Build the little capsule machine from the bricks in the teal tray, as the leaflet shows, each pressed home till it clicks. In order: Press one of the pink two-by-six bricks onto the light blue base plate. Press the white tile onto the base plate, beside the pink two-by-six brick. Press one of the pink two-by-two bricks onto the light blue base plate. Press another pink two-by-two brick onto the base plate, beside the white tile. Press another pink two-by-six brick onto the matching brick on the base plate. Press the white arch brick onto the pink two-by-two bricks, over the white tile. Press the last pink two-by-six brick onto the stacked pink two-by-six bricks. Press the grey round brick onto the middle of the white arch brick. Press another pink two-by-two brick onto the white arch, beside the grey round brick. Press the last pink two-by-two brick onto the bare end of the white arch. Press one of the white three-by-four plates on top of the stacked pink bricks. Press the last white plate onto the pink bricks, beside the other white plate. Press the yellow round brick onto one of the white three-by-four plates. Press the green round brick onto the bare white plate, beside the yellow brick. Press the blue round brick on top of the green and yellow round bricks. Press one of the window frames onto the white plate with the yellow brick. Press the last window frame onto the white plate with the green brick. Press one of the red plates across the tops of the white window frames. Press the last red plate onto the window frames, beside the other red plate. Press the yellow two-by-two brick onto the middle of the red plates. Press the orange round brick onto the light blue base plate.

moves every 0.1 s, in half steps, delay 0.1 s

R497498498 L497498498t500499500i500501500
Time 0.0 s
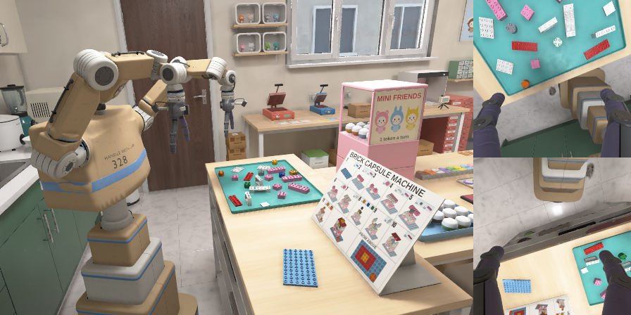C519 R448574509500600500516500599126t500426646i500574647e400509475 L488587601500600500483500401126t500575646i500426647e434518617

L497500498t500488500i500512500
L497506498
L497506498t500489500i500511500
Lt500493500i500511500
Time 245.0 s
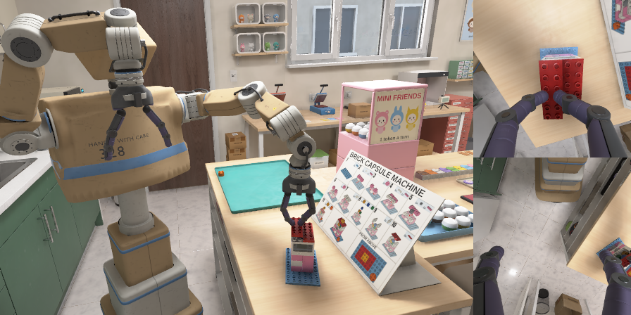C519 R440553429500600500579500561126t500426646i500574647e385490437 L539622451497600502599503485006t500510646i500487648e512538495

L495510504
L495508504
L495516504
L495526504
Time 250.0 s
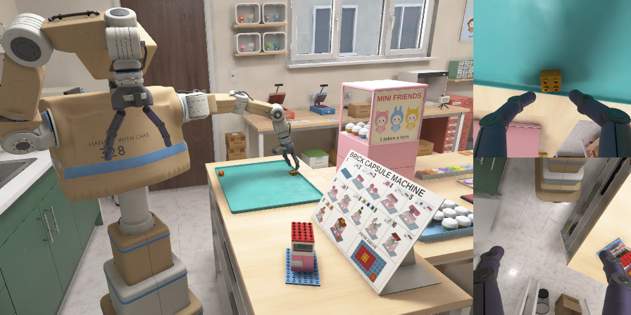C519 R439553429500600500579500561126t500426646i500574647e385490436 L566645626529595514457500590044t500531646i500470647e497556605

L498526496
L497520498t500495500i500505500
L497512498
L496506499t500495500i500505500
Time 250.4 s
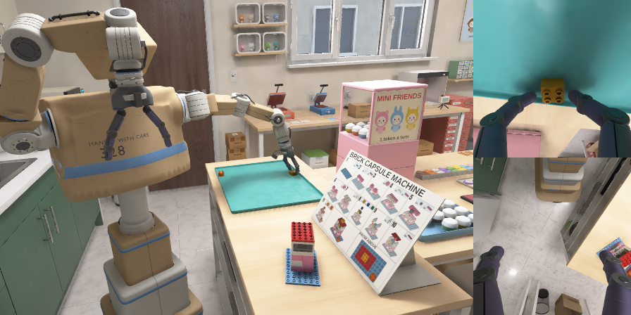C519 R440553429500600500579500561126t500426646i500574647e384490436 L567651625529595514457500590038t500527646i500473647e498559604

Lt500495500i500505500
Lt500495500i500505500
Lt500495500i500505500
Lt500499500i500501500
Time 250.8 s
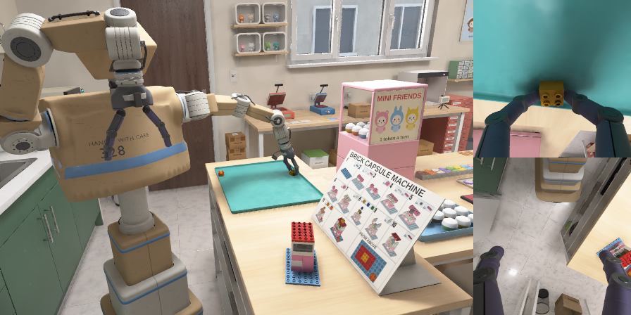C519 R440553429500600500579500561126t500426646i500574647e384490436 L567651625529595514457500590027t500522646i500478646e498559604

Lt500494498i500509497
Lt500488495i500518493
Lt500484494i500523491
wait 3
L497496498
hold
L497496498
hold
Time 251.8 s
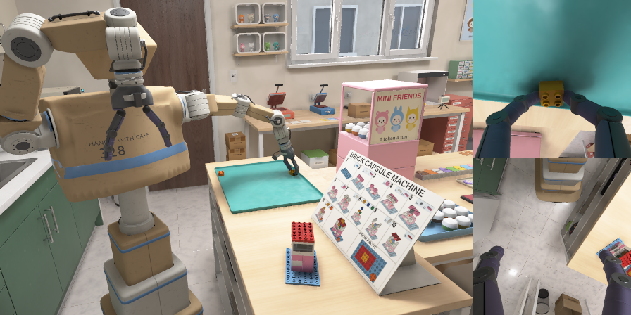C519 R440553429500600500579500561126t500426646i500574647e385490436 L567651625529595514457500590026t500521646i500479646e498559604

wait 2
L496478495e498498503
L494460484e486490510
L489454449500504500500
L483456413500506500500
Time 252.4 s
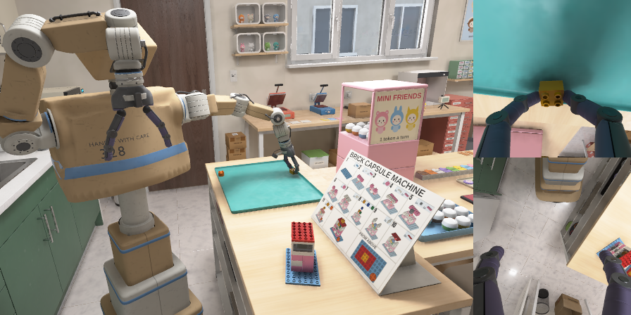C519 R440553429500600500579500561126t500426646i500574647e385490436 L566646622530595514457500590026t500521646i500479646e495557606

L478468388500508500500
L480484379499510502500
L480490374499512502500
L478492370499512502500e530506482
